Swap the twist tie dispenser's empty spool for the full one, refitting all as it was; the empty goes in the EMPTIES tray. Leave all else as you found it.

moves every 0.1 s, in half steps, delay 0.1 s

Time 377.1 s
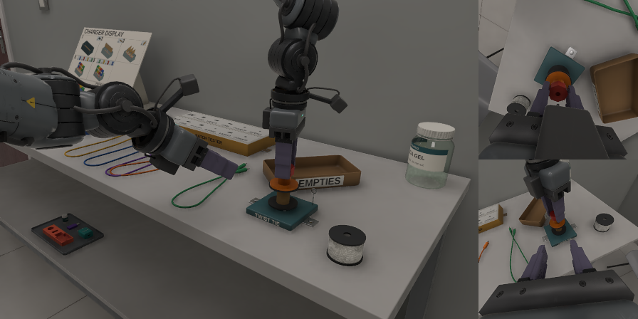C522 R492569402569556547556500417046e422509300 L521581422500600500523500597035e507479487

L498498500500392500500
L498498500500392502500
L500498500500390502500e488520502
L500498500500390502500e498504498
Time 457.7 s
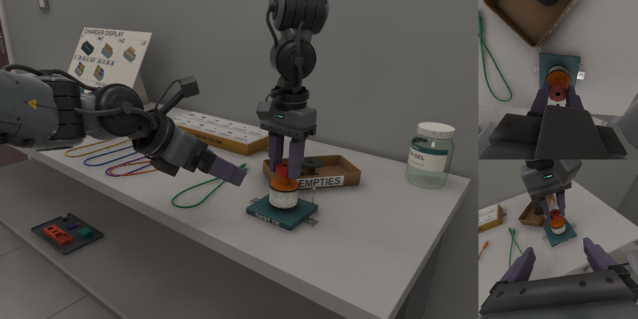C522 R493570402569556547556500417094e422509300 L521581422500600500564500423035e514461476

L498500500500580500500
L500500500500546500500
hold
L500500500500502500500
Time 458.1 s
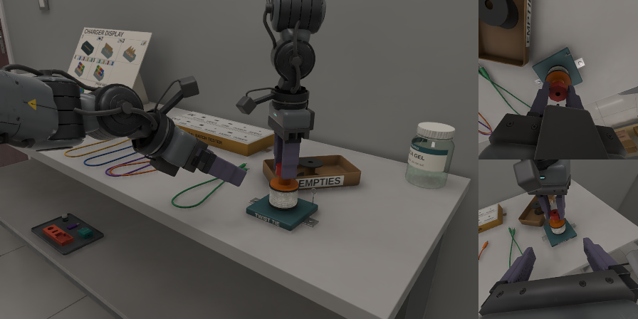C522 R492570402569556547556500417094e422509300 L521581422500600500521500402035e515456472

hold
L500500500500500500510
hold
hold
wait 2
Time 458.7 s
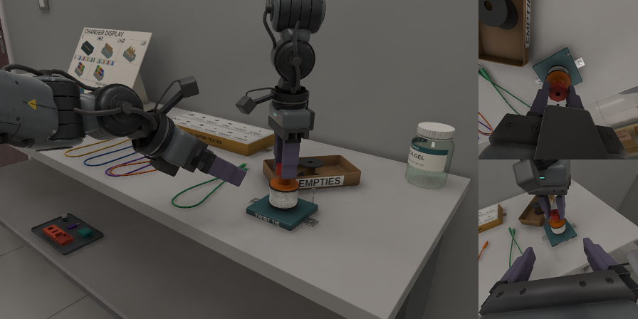C522 R492570402569556547556500417094e422509300 L521581422500600500521500402042e515456472

hold
L500500500500494500500
L500500500500466500500
L500500500500434500500
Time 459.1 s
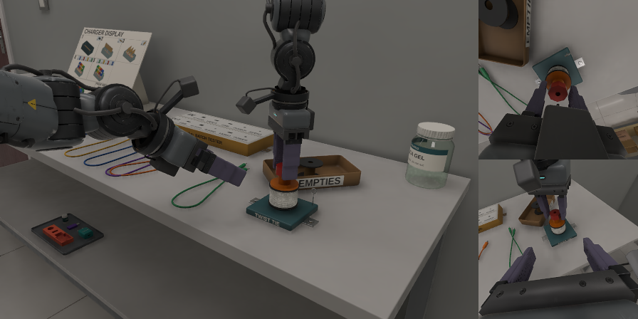C522 R492570402569556547556500417094e422509300 L521581422500600500523500403045e515456472

L500500500500410500500
L500500500500396498500
L500500500500392498500
L500500500500392500500
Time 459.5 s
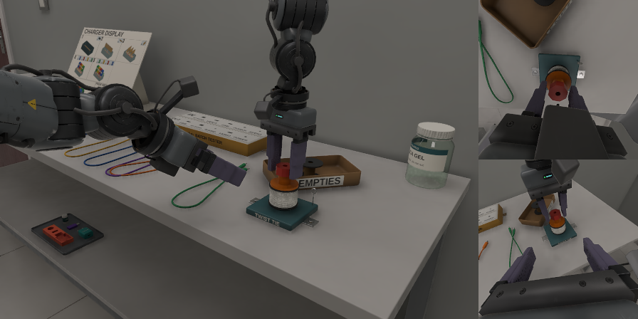C522 R492570402569556547556500417094e422509300 L521580422500600500576500435045e514462477

L500502500500390500500
L500502500500390500500
L500500500500392500500
L500500500500390500500
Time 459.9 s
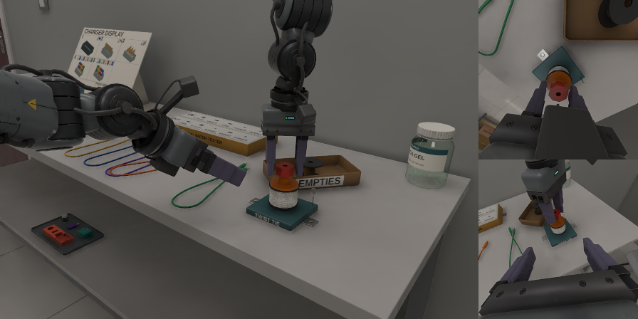C522 R492570402569556547556500417094e422509300 L521581422500600500599500512045e511470482

L500500500500390500500
L500500500500390500500
L500500500500392498500e489524510
L500500500500392500500
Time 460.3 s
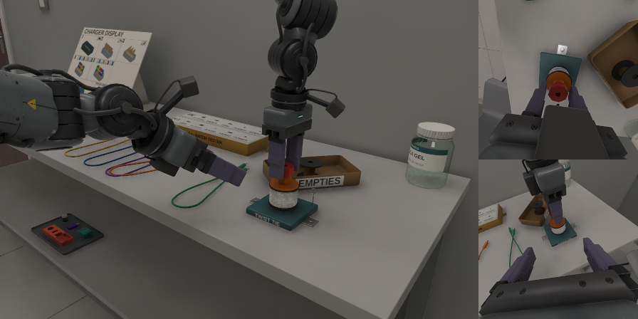C522 R492570402569556547556500417094e422509300 L521581422500600500557500582045e508477486

L500500500500390500500
L500500500500390500500
L500502500500392500500
L500500500500392500500
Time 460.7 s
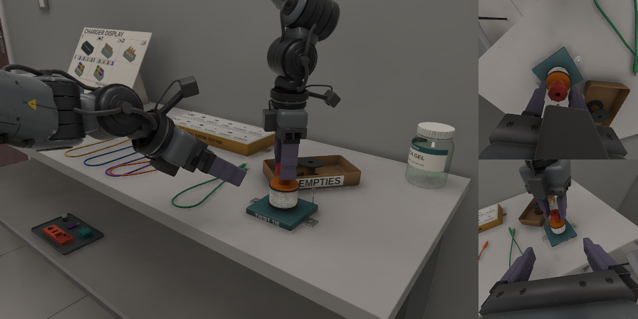C522 R492570402569556547556500417094e422509300 L521580422500600500478500598045e505483488

L500500500500392500500e492514501
L500500500500390500500e498506498
L500500498500390500500e500502498
L498500500500392500500e498504498
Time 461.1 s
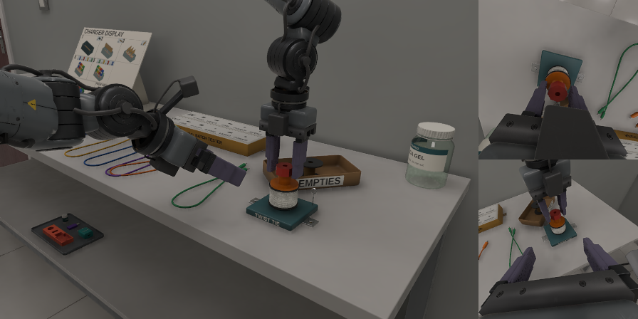C522 R492570402569556547556500417094e422509300 L521581422500600500413500550045e503487488

L500500500500390500500e500500498
L502500500500390500500e500498500
L502500500500390500500e502498500
L500500500500390500500e502498500
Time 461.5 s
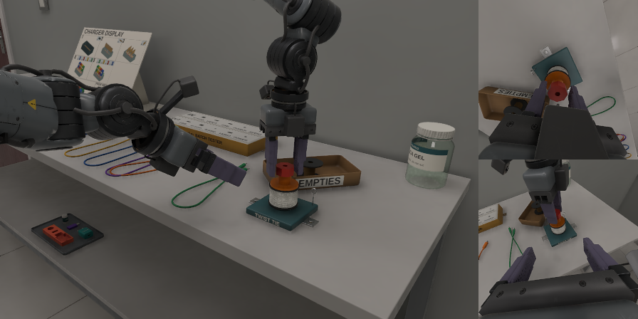C522 R492570402569556547556500417094e422509300 L521581422500600500405500469045e503487488

L500500500500390500500e500502500
L500500500500394500500
L498500500500404500500
L498500500500420500500
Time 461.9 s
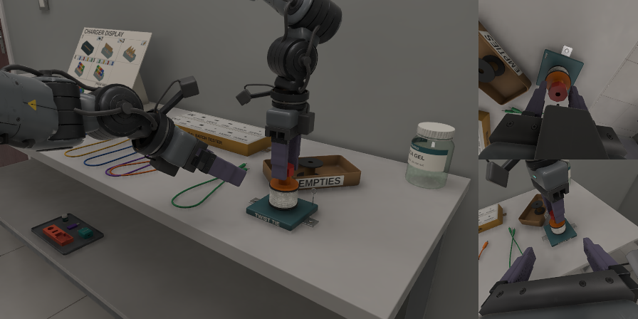C522 R492570402569556547556500417094e422509300 L521581422500600500458500409045e502488488

L500500500500452500500
hold
hold
L500500500500500500460
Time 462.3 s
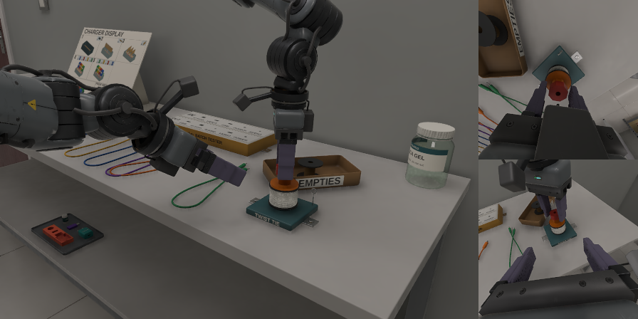C522 R492570402569556547556500417094e422509300 L521581422500600500495500400045e500491489

L500500500500500500460
L500500500500500500460
L500500500500500500460
L500500500500500500490
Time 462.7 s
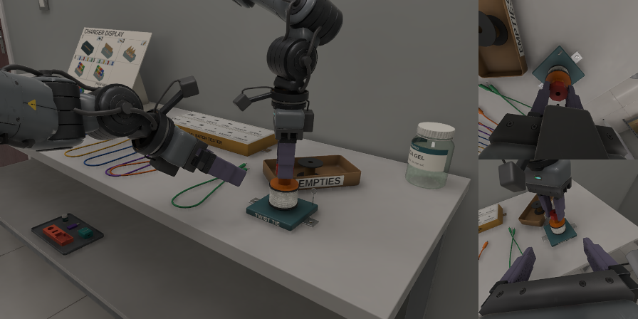C522 R492570402569556547556500417094e422509300 L521581422500600500496500400033e500491489

L500500500500500500490
L500500500500506500490
L500500500500534500500e510484498
L500500500500566500500e524462496
L500500500500590500500
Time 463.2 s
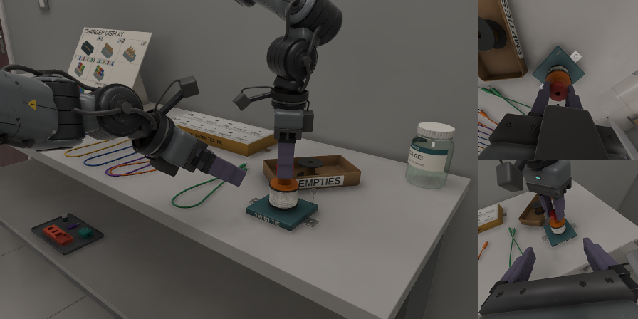C522 R492570402569556547556500417094e422509300 L521581422500600500485500401033e501490489

L500500500500602500500e519468493
L500500498500608500500
L500500498500610500500
L500500498500610500500e517468489
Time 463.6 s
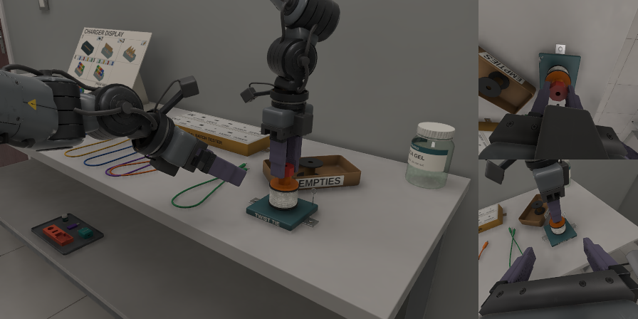C522 R492570402569556547556500417094e422509300 L521581422500600500422500437033e506482487

L500500498500610500500
L500500498500610500500
L500500498500608500500
L498500498500608500500
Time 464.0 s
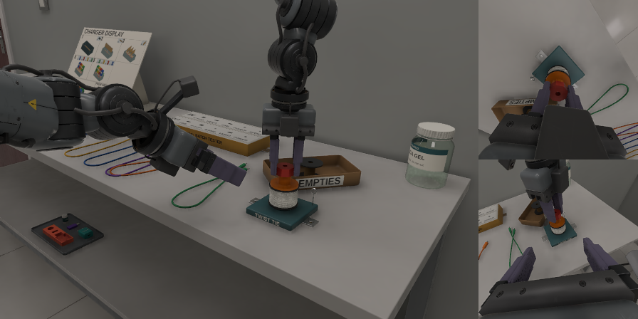C522 R492570402569556547556500417094e422509300 L521581422500600500401500516033e509476485

L498500498500610500500
L498500498500610500500
L498500498500608500500
L498500498500610500500
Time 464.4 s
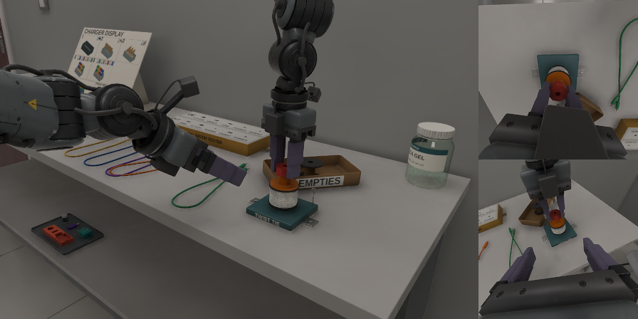C522 R493570402569556547556500417094e422509300 L521581422500600500445500584033e511470482

L498500498500610500500e510464476
L498500498500610500500e507474481
L498500500500610500500e503492491
L498500500500610500500e500502500
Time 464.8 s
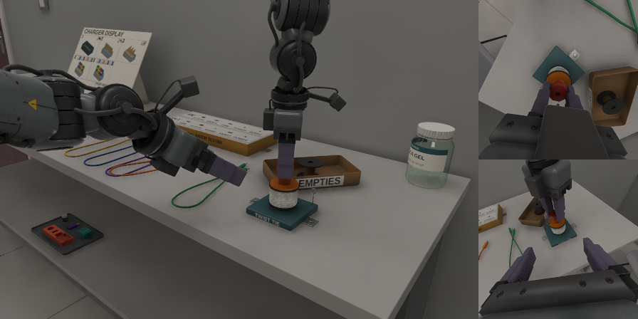C522 R493570402569556547556500417094e422509300 L521581422500600500525500597033e513463478

L498500500500608500500e499506504
L498500500500608500500e500502500
L498500500500610500500e500500500
L498500500500610500500e500502500
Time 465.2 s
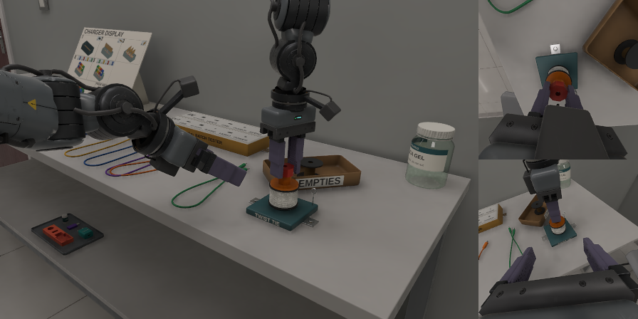C522 R492570402569556547556500417094e422509300 L521581422500600500588500547033e513463478

L498500500500610500500e501496496
L498500500500608500500e501494496
L498500500500610500500e500500500
L500500500500610500500
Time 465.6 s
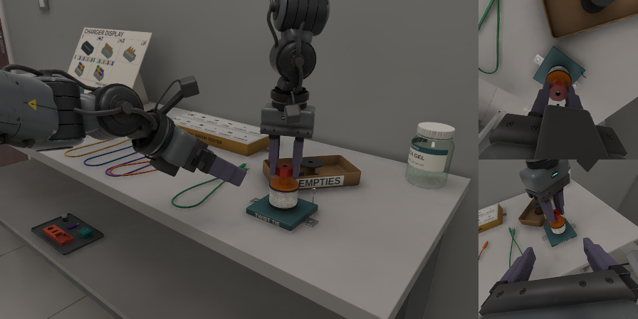C522 R493570402569556547556500417094e422509300 L521581422500600500594500466033e514463477

L500500500500606500500
L500500500500596500500
L500500500500580500500
L500500500500546500500
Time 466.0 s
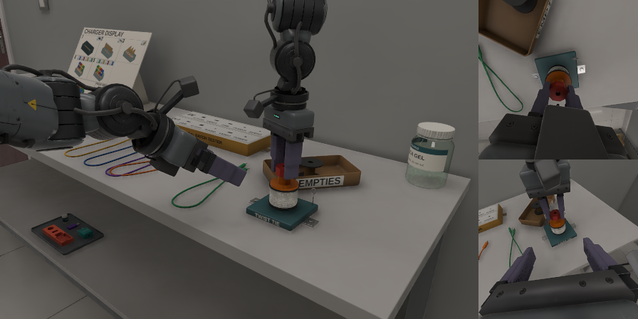C522 R492570402569556547556500417094e422509300 L521581422500600500542500409033e514458474

L500500500500516500500
hold
hold
L500500500500500500512
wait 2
